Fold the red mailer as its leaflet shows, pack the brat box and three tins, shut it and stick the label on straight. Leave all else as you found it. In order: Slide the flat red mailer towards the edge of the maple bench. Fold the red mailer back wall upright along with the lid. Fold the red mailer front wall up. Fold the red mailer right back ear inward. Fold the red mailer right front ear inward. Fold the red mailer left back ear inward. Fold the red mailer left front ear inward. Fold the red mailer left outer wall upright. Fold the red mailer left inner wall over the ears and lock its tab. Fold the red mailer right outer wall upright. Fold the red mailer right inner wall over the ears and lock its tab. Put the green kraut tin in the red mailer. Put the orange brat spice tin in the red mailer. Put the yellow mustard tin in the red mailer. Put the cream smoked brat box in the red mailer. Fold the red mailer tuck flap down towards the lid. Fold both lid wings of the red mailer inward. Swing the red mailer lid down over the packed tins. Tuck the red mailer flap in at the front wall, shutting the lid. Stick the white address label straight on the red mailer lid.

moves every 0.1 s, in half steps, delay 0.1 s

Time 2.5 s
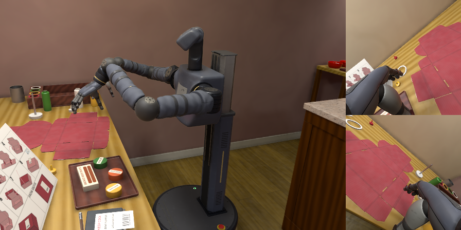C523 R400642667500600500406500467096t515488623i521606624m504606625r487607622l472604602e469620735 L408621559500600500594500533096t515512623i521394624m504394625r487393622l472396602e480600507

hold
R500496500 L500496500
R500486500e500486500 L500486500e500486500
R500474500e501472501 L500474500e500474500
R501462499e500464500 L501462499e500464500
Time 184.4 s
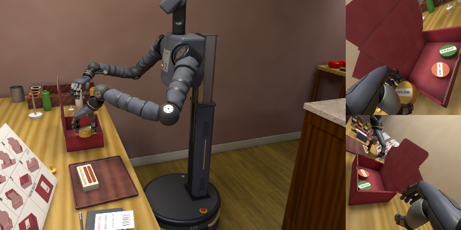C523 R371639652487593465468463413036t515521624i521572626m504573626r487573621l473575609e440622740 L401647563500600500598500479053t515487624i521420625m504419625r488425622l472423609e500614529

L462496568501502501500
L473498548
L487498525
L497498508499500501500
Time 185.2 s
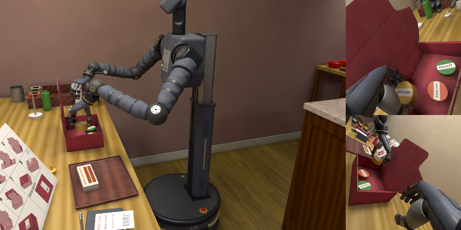C523 R371639652487593465468462413036t515521624i521572626m504573626r487573621l473575609e441622740 L393647576500600500598500478053t515487624i521420625m504419625r487425621l472423609e487618537

L500550500
L500578500
L500590500
L503576500
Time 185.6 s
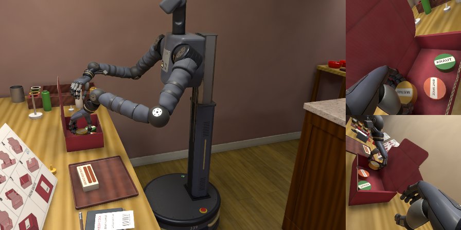C523 R371639652487593465468462413036t515521624i521572626m504573626r487573621l473575609e441622740 L393660576500600500597500478053t515487624i521420625m504419625r487425621l472423609e489621539

L503552500500500500500t501490499i500506500m500504499r500501500
L500526500t500496500i500502500m500502500r500501500
Lt500501500i500499500m500499500r500499500l500499500
Lt500502500i500498500m500498500r500497500l500497500
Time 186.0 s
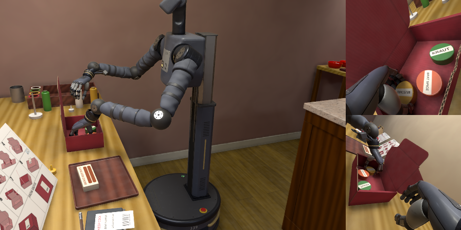C523 R371639652487593465468462413036t515521624i521572626m504573626r487573621l473575609e441622740 L393670576500600500597500478055t515489624i521420626m504418626r487426621l472423609e492625542

Lt500503500i500496500m500496500r500496500l500496500
Lt500504500i500496500m500496500r500495500l500495500
Lt500506500i500494500m500495500r500488500l501491500
hold
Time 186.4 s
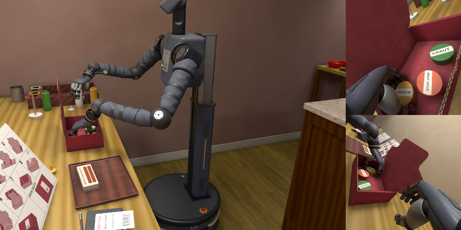C523 R371639652487593465468462413036t515521624i521572626m504573626r487573621l473575609e441622740 L393670576500600500598500478063t515492624i521415626m504414626r487420621l472417610e492625542

Lt500502500r500493500l501496499
Ll500497499
hold
hold
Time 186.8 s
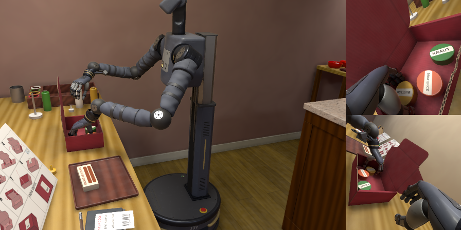C523 R371639652487593465468462413036t515521624i521572626m504573626r487573621l473575609e441622740 L393670576500600500598500478069t515496624i521412626m504411626r487411621l473412609e492625542

L500476500
L500450500e491480484
L501422499
L505408490500498500500t500503500i500497500m500497500r500497500l500497499
